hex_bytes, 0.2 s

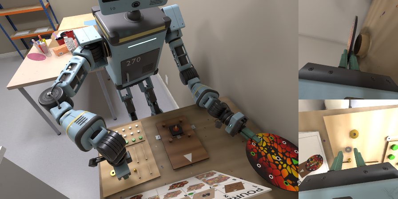R -155 645 254, 0 100 0, -43 0 90, 34. L 398 602 345, 51 5 -86, -3 100 4, 7. Base. Camera 685, -5 69 72, 100 8 0

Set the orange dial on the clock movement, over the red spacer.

7F9804822800800800B1877E81761A800800800EE3800800800
